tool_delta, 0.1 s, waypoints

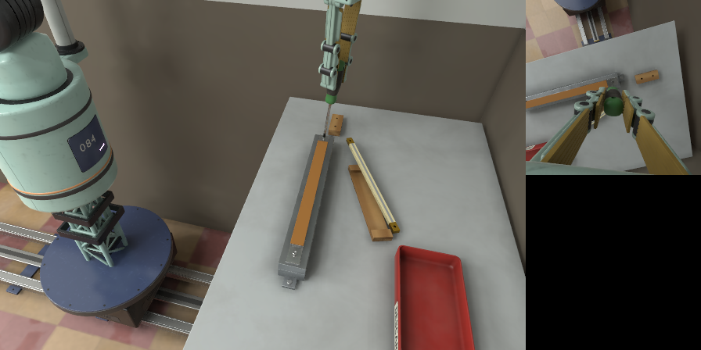R 154 379 727, -1 100 0, 62 1 78, 32. Camera 600, 0 68 73, 100 1 0

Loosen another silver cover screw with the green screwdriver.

R502501501500499460469
